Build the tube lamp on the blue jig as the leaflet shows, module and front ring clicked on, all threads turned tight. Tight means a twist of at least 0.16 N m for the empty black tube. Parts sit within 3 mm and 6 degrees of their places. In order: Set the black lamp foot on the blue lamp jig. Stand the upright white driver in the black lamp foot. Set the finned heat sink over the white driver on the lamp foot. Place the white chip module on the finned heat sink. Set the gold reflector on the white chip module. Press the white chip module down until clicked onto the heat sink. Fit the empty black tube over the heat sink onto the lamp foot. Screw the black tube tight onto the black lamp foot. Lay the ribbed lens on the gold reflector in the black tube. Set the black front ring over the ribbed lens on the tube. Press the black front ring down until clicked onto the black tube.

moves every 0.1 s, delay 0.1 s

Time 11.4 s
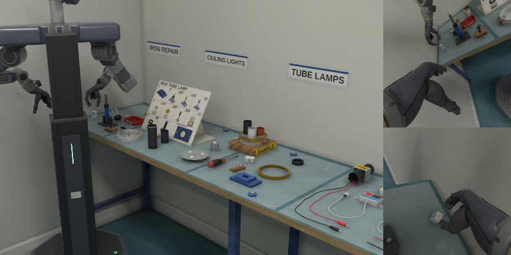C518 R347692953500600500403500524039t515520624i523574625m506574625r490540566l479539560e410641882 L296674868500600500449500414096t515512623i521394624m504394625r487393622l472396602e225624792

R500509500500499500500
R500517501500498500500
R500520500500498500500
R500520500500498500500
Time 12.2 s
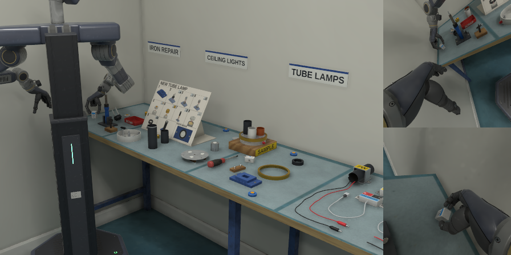C518 R346704953500600500402500521040t515519624i523574625m506575625r490540566l479539560e406642883 L296674868500600500449500414096t515512623i521394624m504394625r487393622l472396602e225624792

L501500499
Rt500504500i500496500m500496500
Rt500512500i500489500m500488500
Ri500489500
Rt500510500i500488500m500488500
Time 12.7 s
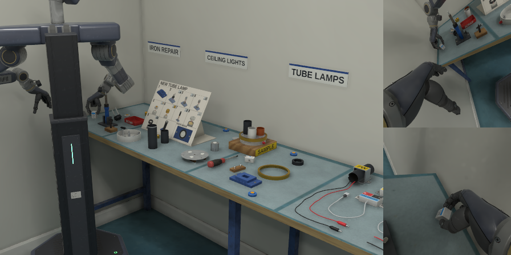C518 R347704954500600500402500521027t515526624i524568625m506568625r490540566l479539560e405642883 L296674868500600500449500414096t515512623i521394624m504394625r487393622l472396602e225624792

Rt500503499i500499499m500499499
Rt501515496i499495498m500495497r500500497l500500498
Rt503526491i498491496m500491495
Rt503527490i498487496m500488495r500500497l501500497
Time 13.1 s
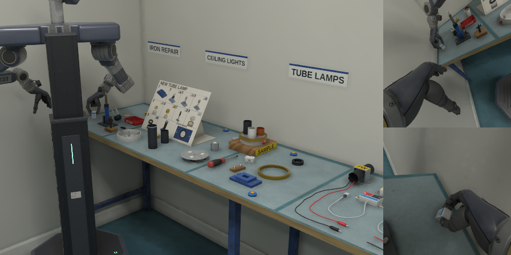C518 R346704954500600500402500521024t515527625i524566625m506566625r490540566l479539559e405642883 L296674868500600500449500414096t515512623i521394624m504394625r487393622l472396602e225624792

Rt503528490i498485495m499485494r500500497
Rt503527490r500500497l501501497
Rr500500497
Rr500500497l500500498
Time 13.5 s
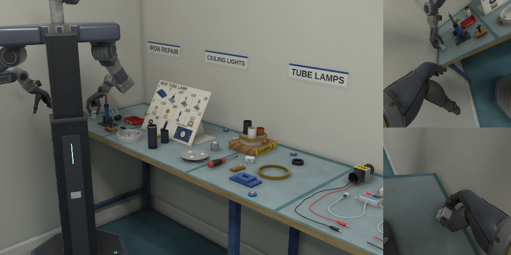C518 R347704954500600500402500521022t515528624i523566625m506565625r490540561l479540555e406642883 L296674868500600500449500414096t515512623i521394624m504394625r487393622l472396602e225624792

Rr500500497l500500498
R500497499e502497503
R500485499e506495503
R500470498t502527490r499501498l500501498
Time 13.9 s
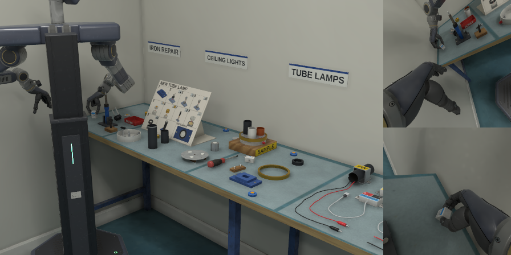C518 R346703953500600500402500521022t516528624i523566625m506565625r491540558l479540553e406642883 L296674868500600500449500414096t515512623i521394624m504394625r487393622l472396602e225624792

R499459491500498500500
R497453483500496500500
R495447477500495500500
R493443472500493500500r500502499l500501499e513492503
